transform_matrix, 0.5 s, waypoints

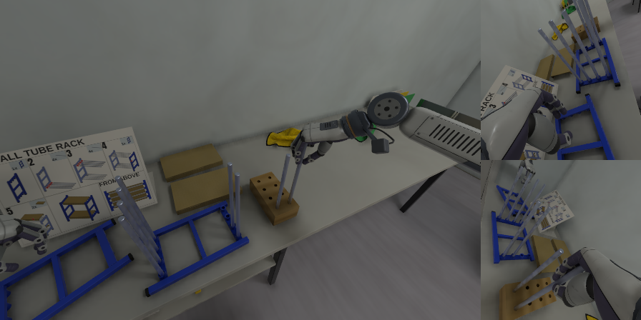R 552 -177 265, 11 20 -97, 26 94 22, 3, tips 15 38 124, 24 56 125, 6 56 125, -10 41 58, -22 40 53. L 309 455 206, 0 0 -100, -83 56 0, 30, tips 16 -24 124, 24 -70 126, 6 -70 125, -10 -40 66, -21 -39 60. Base. Camera 135 0 632, 75 0 -66, 0 -100 0
right matrix: -0.958 0.263 0.111 0.552 0.280 0.940 0.197 -0.177 -0.052 0.220 -0.974 0.265; gripper: 0.003; thumb: 0.015 0.038 0.124; index: 0.024 0.056 0.125; middle: 0.006 0.056 0.125; ring: -0.010 0.041 0.058; little: -0.022 0.040 0.053
left matrix: -0.557 -0.830 -0.003 0.309 -0.830 0.557 0.001 0.455 0.000 0.003 -1.000 0.206; gripper: 0.030; thumb: 0.016 -0.024 0.124; index: 0.024 -0.070 0.126; middle: 0.006 -0.070 0.125; ring: -0.010 -0.040 0.066; little: -0.021 -0.039 0.060
base: 0.000 0.000 0.000

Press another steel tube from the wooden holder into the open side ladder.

right matrix: -0.983 0.166 0.084 0.570 0.180 0.962 0.207 -0.128 -0.047 0.219 -0.975 0.340; gripper: 0.000; thumb: 0.016 0.048 0.120; index: 0.023 0.052 0.124; middle: 0.006 0.051 0.123; ring: -0.010 0.041 0.056; little: -0.021 0.041 0.052
left matrix: -0.557 -0.830 -0.002 0.309 -0.830 0.557 0.001 0.455 0.001 0.002 -1.000 0.205
